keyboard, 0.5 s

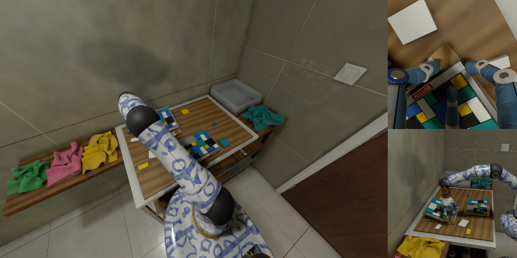R -306 616 510, 7 100 -7, -78 10 62, 43, tips 0 -29 147, 26 15 147, -26 15 146. Base. Head -30 48. Camera 710, 0 74 67, 100 0 0

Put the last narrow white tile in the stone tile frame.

> a90 f28 w18 i4 e5 j2
